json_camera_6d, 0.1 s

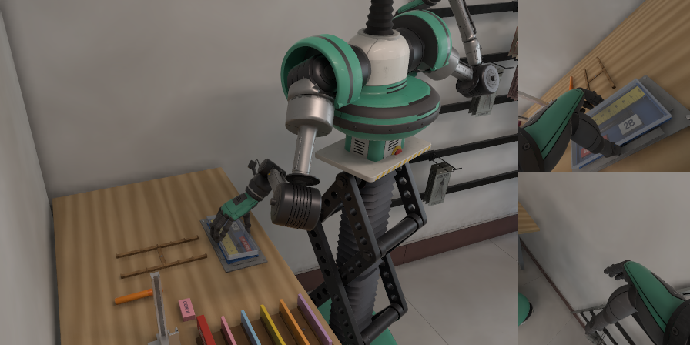R 479 -446 1609, -1 87 50, -68 -37 63, 96, tips 15 -12 123, 21 106 124, 4 106 125, -13 107 122, -28 104 102. L -80 175 1436, -8 88 47, 93 -11 36, 88, tips 15 4 124, 21 -98 126, 4 -99 125, -12 -99 121, -27 -94 107. Base. Camera 901, 1 -87 -50
{"right": {"position": [0.479, -0.446, 1.609], "rotation": [-0.734, 0.334, -0.592, -0.679, -0.369, 0.634], "gripper": 0.096, "thumb": [0.015, -0.012, 0.123], "index": [0.021, 0.106, 0.124], "middle": [0.004, 0.106, 0.125], "ring": [-0.013, 0.107, 0.122], "little": [-0.028, 0.104, 0.102]}, "left": {"position": [-0.080, 0.175, 1.436], "rotation": [-0.366, -0.461, 0.808, 0.927, -0.110, 0.358], "gripper": 0.088, "thumb": [0.015, 0.004, 0.124], "index": [0.021, -0.098, 0.126], "middle": [0.004, -0.099, 0.125], "ring": [-0.012, -0.099, 0.121], "little": [-0.027, -0.094, 0.107]}, "base": [0.000, 0.000, 0.000]}

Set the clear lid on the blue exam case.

{"right": {"position": [0.479, -0.446, 1.609], "rotation": [-0.734, 0.334, -0.591, -0.679, -0.369, 0.634], "gripper": 0.096, "thumb": [0.015, -0.012, 0.123], "index": [0.021, 0.106, 0.124], "middle": [0.004, 0.106, 0.125], "ring": [-0.013, 0.107, 0.122], "little": [-0.028, 0.104, 0.102]}, "left": {"position": [-0.082, 0.179, 1.438], "rotation": [-0.365, -0.460, 0.809, 0.931, -0.179, 0.318], "gripper": 0.073, "thumb": [0.016, -0.013, 0.126], "index": [0.021, -0.089, 0.127], "middle": [0.004, -0.094, 0.126], "ring": [-0.012, -0.096, 0.122], "little": [-0.027, -0.094, 0.107]}, "base": [0.000, 0.000, 0.000]}
